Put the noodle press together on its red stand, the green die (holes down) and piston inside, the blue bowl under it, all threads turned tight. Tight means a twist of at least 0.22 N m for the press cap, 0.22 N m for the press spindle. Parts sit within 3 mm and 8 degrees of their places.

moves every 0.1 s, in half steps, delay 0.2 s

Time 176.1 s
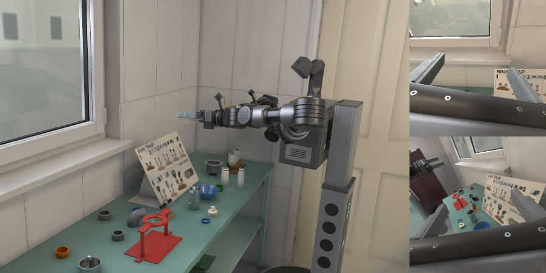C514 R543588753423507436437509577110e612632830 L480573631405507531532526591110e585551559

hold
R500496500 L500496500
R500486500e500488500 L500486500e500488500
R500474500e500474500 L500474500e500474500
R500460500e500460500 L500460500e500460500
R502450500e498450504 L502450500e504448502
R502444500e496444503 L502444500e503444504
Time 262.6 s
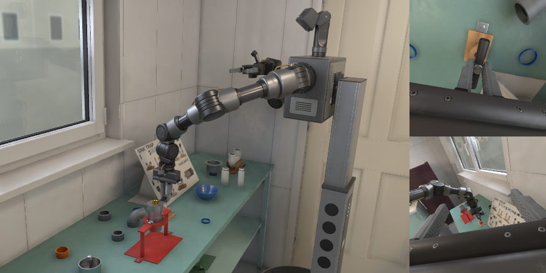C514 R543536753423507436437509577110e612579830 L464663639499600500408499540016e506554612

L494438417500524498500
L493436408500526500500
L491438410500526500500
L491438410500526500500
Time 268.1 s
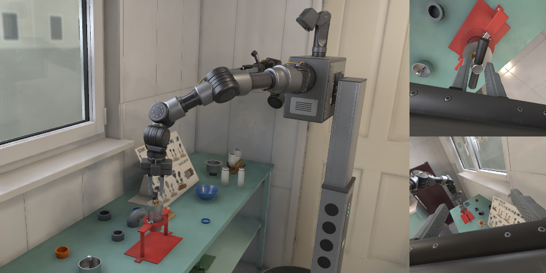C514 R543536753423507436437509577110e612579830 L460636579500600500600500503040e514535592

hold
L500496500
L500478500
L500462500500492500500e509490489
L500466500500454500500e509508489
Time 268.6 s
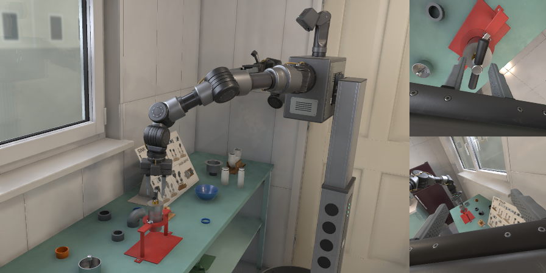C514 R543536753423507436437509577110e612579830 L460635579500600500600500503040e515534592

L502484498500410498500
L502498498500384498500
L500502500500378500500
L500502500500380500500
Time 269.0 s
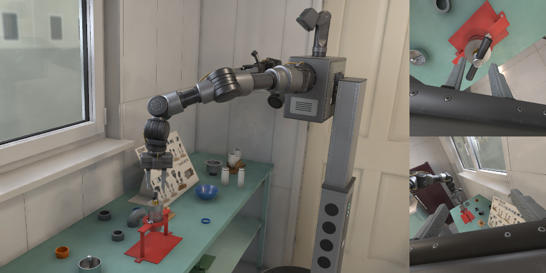C514 R543536753423507436437509577110e612579830 L460630579500600500586500551040e516536591

L500500500500380500500
L502498500500380500500
L502498500500378500500
L500500500500380500500
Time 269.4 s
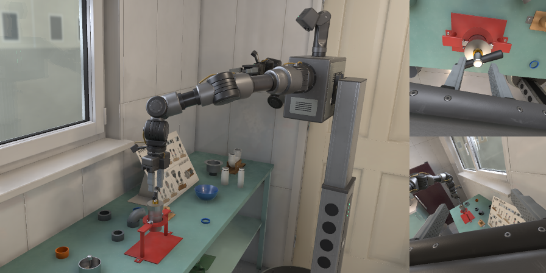C514 R543536753423507436437509577110e612579830 L460630579500600500530500595040e516539591

L500500500500380500500
L500500500500378500500
L500500500500378500500
L500500500500378500500e498506502
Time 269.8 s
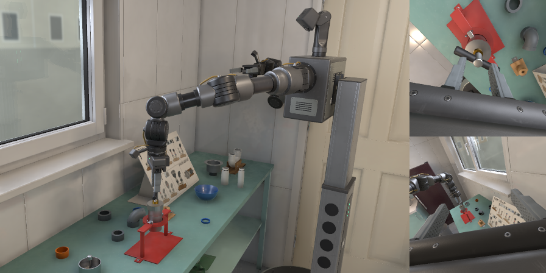C514 R543536753423507436437509577110e612579830 L460630579500600500441500581040e516541590

L500500502500380500500
L500498502500378500500
L502500500500380500500
L502500498500378500500
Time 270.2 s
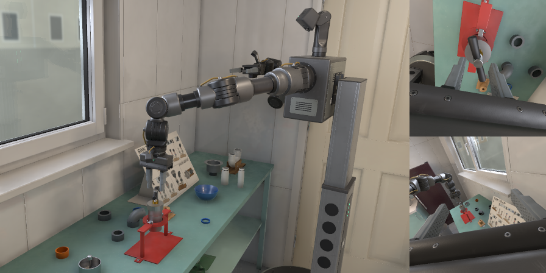C514 R543536753423507436437509577110e612579830 L459630579499600500402499521040e516542591

L500500498500378500500
L500500500500378500500e496502503
L500500502500380500500
L500498502502380500500e500496500
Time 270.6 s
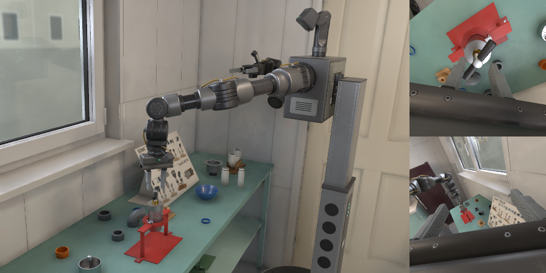C514 R543536753423507436437509577110e612579830 L460630579500600500419500441040e516544591

L502498500502380500500
L500498500500378500500
L502500500500380500500e500500498
L502502502500380500500
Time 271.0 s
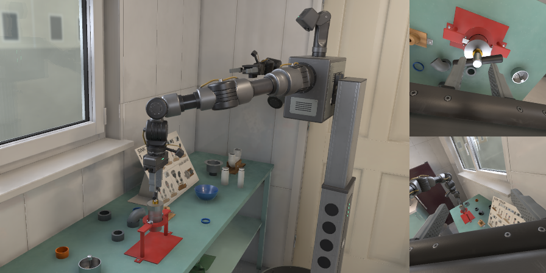C514 R543536753423507436437509577110e612579830 L460630579500600500489500401040e516544591

L502500500500380500500e498498498
L500500500500378500500
L500502500500386500500
L500522500500426500500
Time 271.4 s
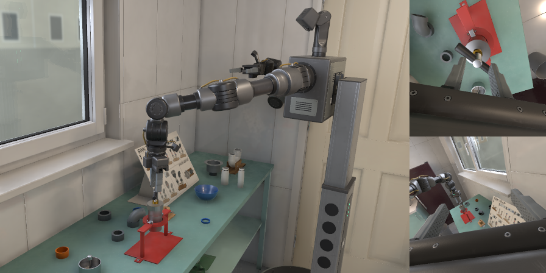C514 R543536753423507436437509577110e612579830 L460630579500600500566500425040e516544591

L502538500500466500500
L500532500
L500514500
hold
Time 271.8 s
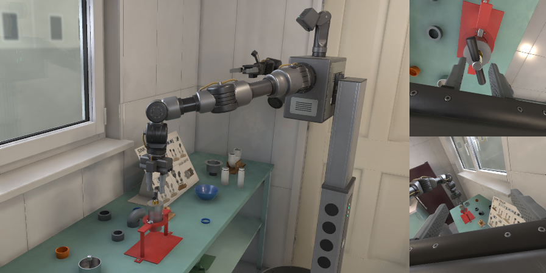C514 R543536753423507436437509577110e612579830 L460635579500600500592500461040e515548594

L502498500500502500460
hold
hold
hold
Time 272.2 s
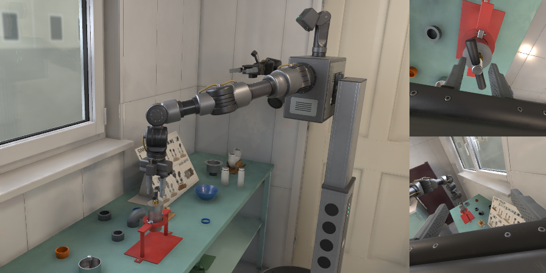C514 R543536753423507436437509577110e612579830 L460636579500600500592500460027e515548594

hold
hold
L500500500500506500500
L500500500500544500500
L500500500500586500500
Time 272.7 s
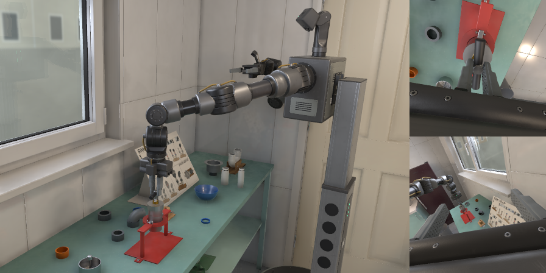C514 R543536753423507436437509577110e612579830 L460636579500600500592500460016e515548594

L500500500500612500500e503484490
L500500500500616500500
L500500500500618500500
L500500500500616500500
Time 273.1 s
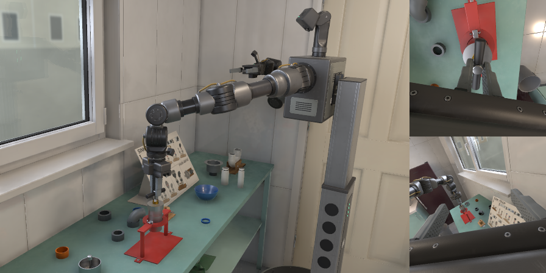C514 R543536753423507436437509577110e612579830 L460636579500600499554499416016e515546593

L500500500500618500500
L500500500500618500500
L500500500500618500500
L500500500500618500500
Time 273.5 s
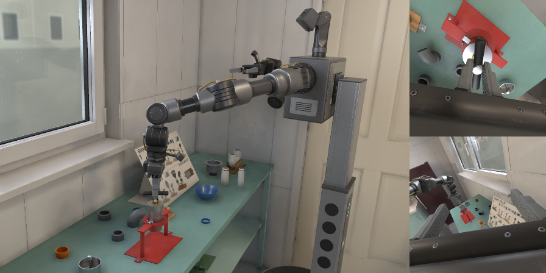C514 R543536753423507436437509577110e612579830 L460636579500600500477499403016e516544592

L500500500500616500500
L500500502500618500500e494484501
L500500502500618500500
L500500502500618500500
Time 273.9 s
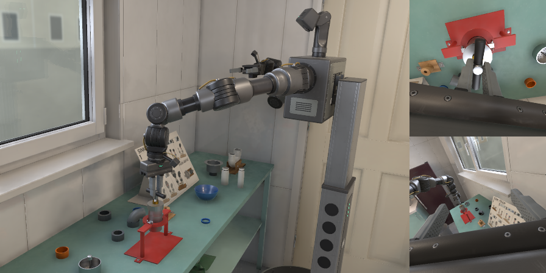C514 R543536753423507436437509577110e612579830 L460636579499600500414499449016e516542592

L500500500500616500500
L500500500500618500500
L500500500500618500500
L502500500500618500500e498498500
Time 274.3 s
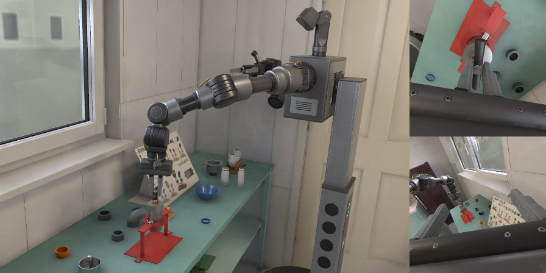C514 R543536753423507436437509577110e613580829 L460636579500600500404500527016e515540592

L502500500500616500500
L502500500500618500500e500506498
L500500500498618500500
L500500500498618500500
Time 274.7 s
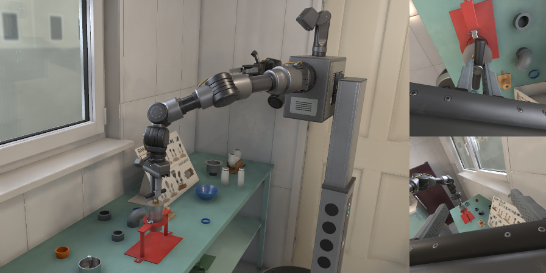C514 R543536753423507436437509577110e612579830 L460636579500600501453499588016e515539592

L500500500500618500500e498500504
L500500500500620500500
L500500500500618500500e500504502
L500500500500616500500
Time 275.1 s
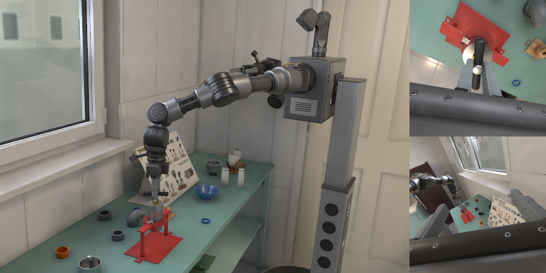C514 R543536753423507436437509577110e612579830 L460636579500600500531500595016e514539593

L500500498500616500500e502502500
L500500498500618500500
L500500500500618500500
L500500500500612500500
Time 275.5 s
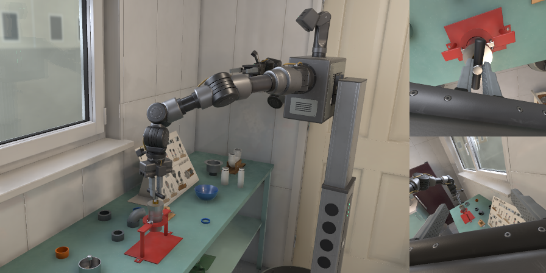C514 R543536753423507436437509577110e612579830 L460636579501600500594500534016e514539593

L500500500500574500500
L500500500500530500500
hold
hold
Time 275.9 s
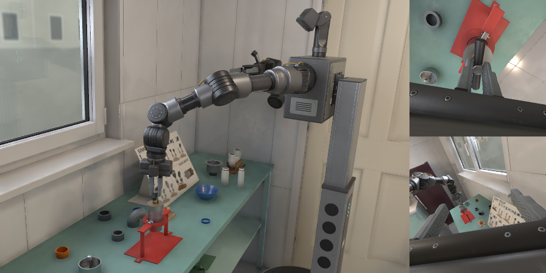C514 R543536753423507436437509577110e612579830 L460636579500600500598500483016e514538593

L500500500500500500523
hold
hold
hold
hold
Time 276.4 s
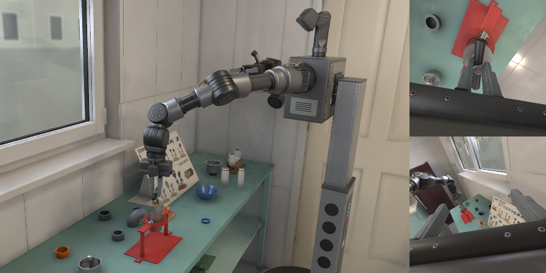C514 R543536753423507436437509577110e612579830 L460636579500600500598499482035e514538593

hold
L502496500
L502478500
L500462500500492500500
L500466500500454502500
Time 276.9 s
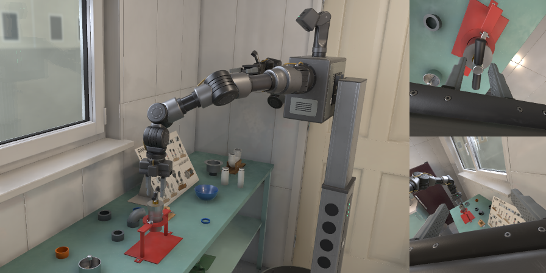C514 R543536753423507436437509577110e612579830 L460635579501600500598499482039e514537592

L500484500500410500500
L502498498500384500500
L500502500500380500500
L500500500500380500500
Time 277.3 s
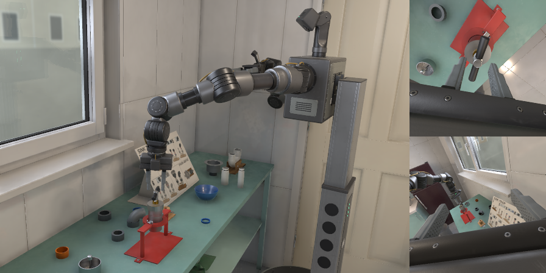C514 R543536753423507436437509577110e612579830 L460631579500600500595500531039e515536591

L500500500500378500500
L500498500500380500500
L500500500500378500500
L500500502500378500500
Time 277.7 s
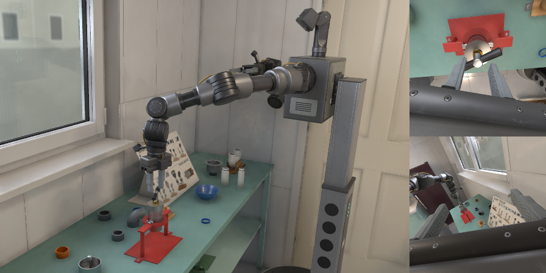C514 R543536753423507436437509577110e612579830 L460631579500600500550500587039e516539591

L500500500500380500500
L500500500500380500500
L502500500500378500500
L502500500500378500500
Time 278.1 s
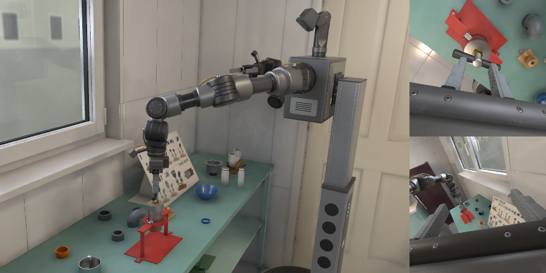C514 R543536753423507436437509577110e612579830 L460631579500600500460500592039e516541591

L502498500500378500500
L500498500500378500500
L500500500500380500500e500502500
L500500500500380500500
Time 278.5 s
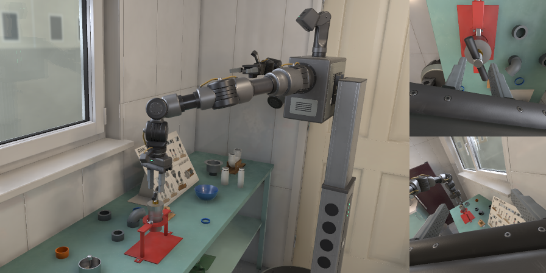C514 R543536753423507436437509577110e612579830 L460631579500600500405500531039e516543591

L500500502500380500500
L502500500500378500500
L500500500500378500500e498502502
L500498498500376500500
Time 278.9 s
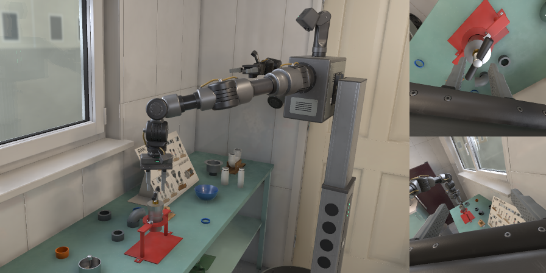C514 R543536753423507436437509577110e612579830 L460631579499600500412500452039e516544591

L500498502500380500500
L502500500500380500500e498500500
L500500502500378500500
L500500500500378500500
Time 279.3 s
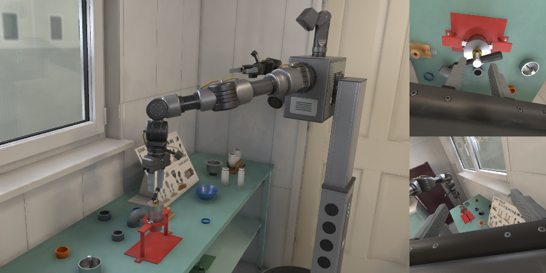C514 R543536753423507436437509577110e613579830 L460631579500600500467500405039e516545591

L502500500502380500500e498498498
L502500498500380500500
L502502498500386500500
L500520502500424500500
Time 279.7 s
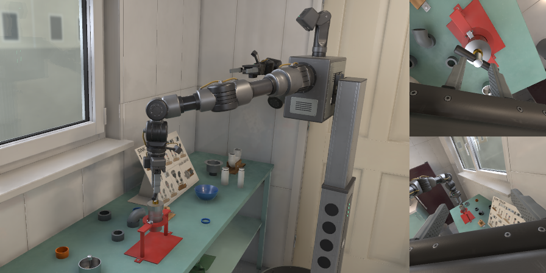C514 R543536753423507436437509577110e612580830 L460631579500600500548500412039e516544591

L500538500500466500500
L500534500
hold
hold
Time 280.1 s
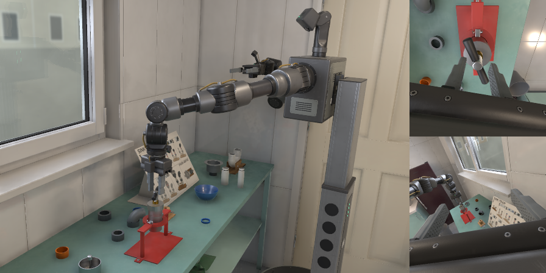C514 R543536753423507436437509577110e612579830 L460636579500600500581499442039e515548594

L502498500500502502460
hold
L500498500500500500500
hold
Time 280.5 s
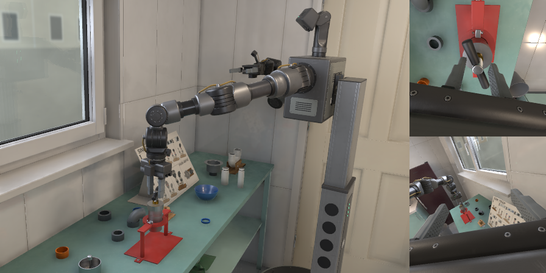C514 R543536753423507436437509577110e612579830 L460637579500600499581500441027e516548593

hold
hold
L500500500500508500500
L500500500502546500500
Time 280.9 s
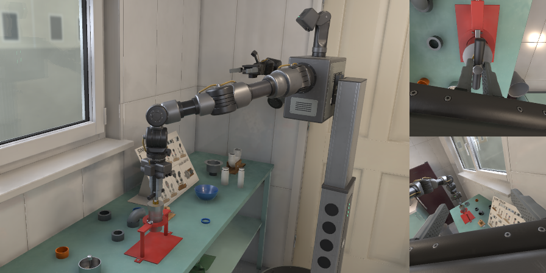C514 R542536753423507436437509577110e612579830 L460636579500600499581499441016e515548594

L500500500500588500500
L500500500500614500500
L500500500500620500500
L502500500500620500500
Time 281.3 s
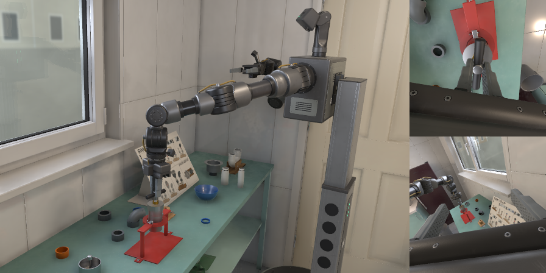C514 R543536753423507436437509577110e612579830 L460637579500600500544500410016e515548594

L502500500500620500500e501486494
L500500500500620500500
L500500500500620500500
L500500500500620500500
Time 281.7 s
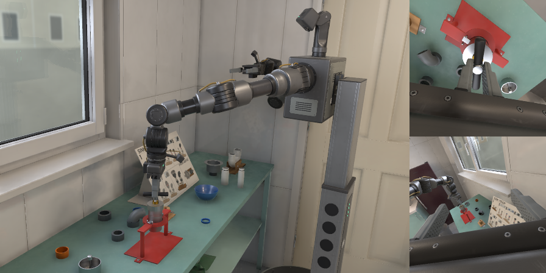C514 R543536753423507436437509577110e613579830 L460637579499600500463500407016e515545592

L500500500500620500500
L500500500500620500500
L502500500500620500500e496482498
L502500500500620500500
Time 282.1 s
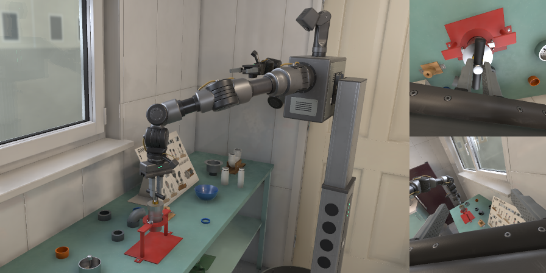C514 R543536753423507436437509577110e613579830 L460637579500600500407500464016e515543592

L502500500500620500500
L500500500500620500500
L500500500500620500500
L500500500498620500500e500498502
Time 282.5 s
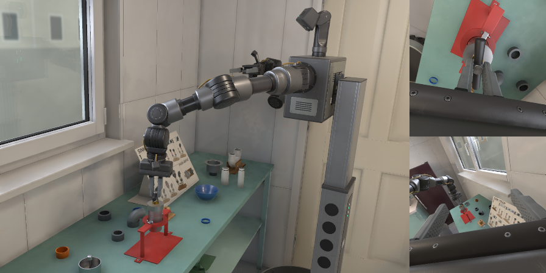C514 R543536753423507436437509577110e613579829 L460637579500600501406499534016e515540592

L500500500500620500500
L502500500500620500500e500504498
L502500500500620500500
L502500500500620500500
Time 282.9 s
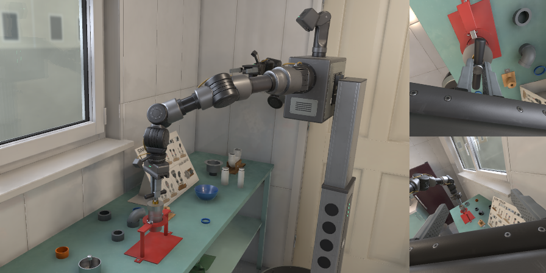C514 R543536753423507436437509577110e612579830 L460637579500600500471500596016e515540593

L500500500500622500500e499502504
L500500500500620500500
L500500500500618500500e500506502
L500500500500622500500
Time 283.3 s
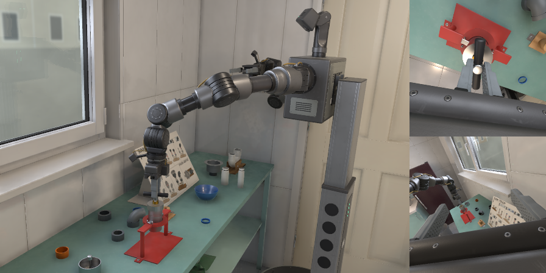C514 R543536753423507436437509577110e612579830 L460637579500600500550500586016e514540593

L500500500500622500500
L500500500500620500500
L500500500500610500500
L500500500500574500500
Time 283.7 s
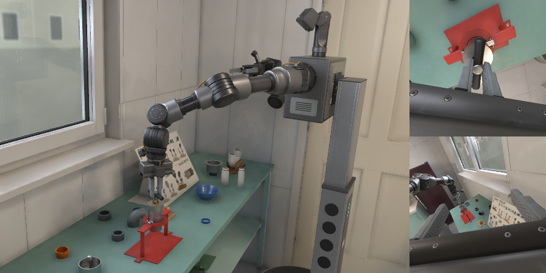C514 R543536753423507436437509577110e612579830 L460637579500600500595500531016e514539593

L500500500500532500500
hold
hold
L502500500500500500523
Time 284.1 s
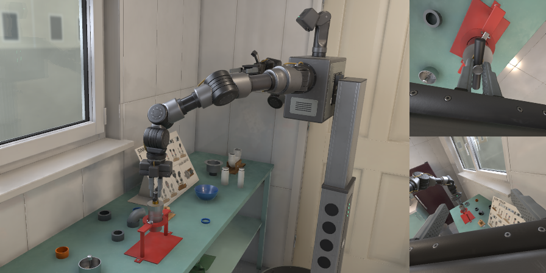C514 R543536753423507436437509577110e612579830 L460637579500600500599500488016e514538593

hold
hold
hold
hold
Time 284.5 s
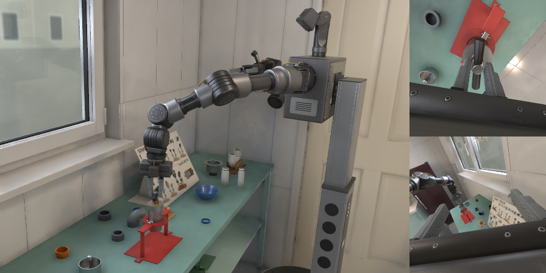C514 R543536753423507436437509577110e612579830 L460637579500600500599500488038e514538593

hold
L500496500
L500478500
L500462500500492500500
L500466500500454500500
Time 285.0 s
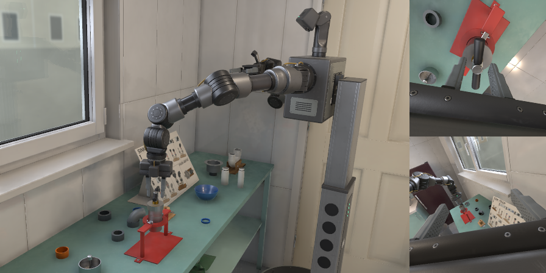C514 R542536753423507436437509577110e612579830 L460636579500600500599500488039e514537593

L500484500500410500500
L500498500500386500500
L500502500500378500500
L500500500500380500500
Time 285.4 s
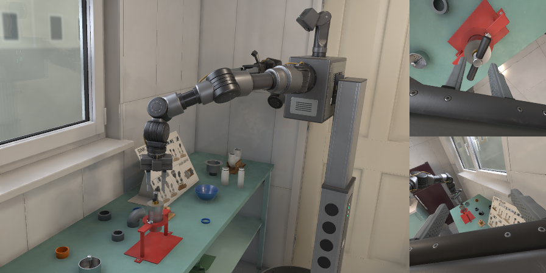C514 R543536753423507436437509577110e612579830 L460632579500600500588500547039e515536591

L502500500500380500500
L502498500500380500500
L500500500500378500500
L500500500500378500500
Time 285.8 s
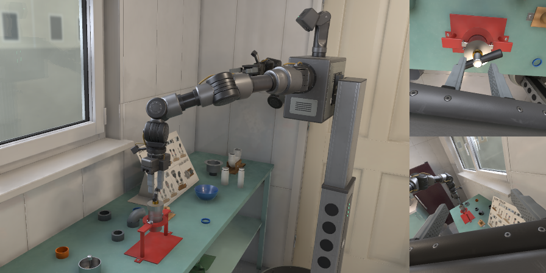C514 R543536753423507436437509577110e612579830 L460632579500600500535500594039e516539591

L500500500500378500500
L500500500500378500500
L500500500500378500500
L502500500500378500500
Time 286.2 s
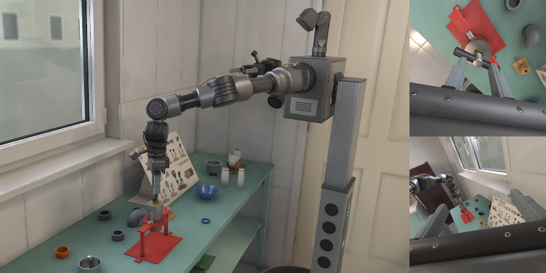C514 R543536753423507436437509577110e612579830 L460632579500600501454499589039e516541591

L500498502500380500500
L500498500500380500500
L500500500500380500500
L502500500500378500500
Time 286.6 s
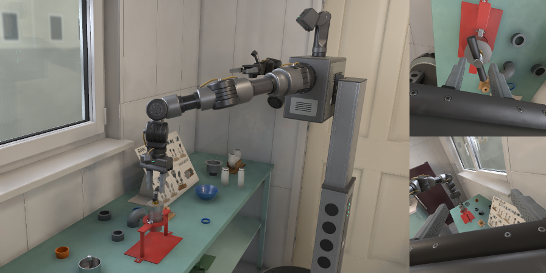C514 R543536753423507436437509577110e612579830 L460632579500600500403499525039e516544591

L502500500500378500500
L500500500500380500500e496504503
L500500502500378500500
L500498502500378500500e496498501
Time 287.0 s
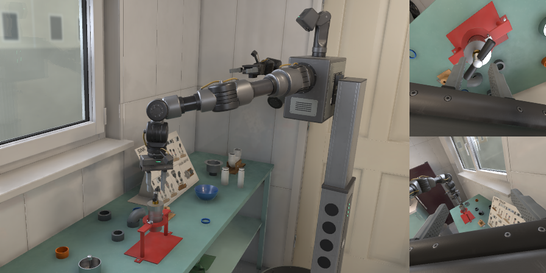C514 R543536753423507436437509577110e612579830 L460632578500600500416500446039e516545591

L502500500500378500500
L500500500500380500500e500494502
L500500500502380500500
L500498500502380500500
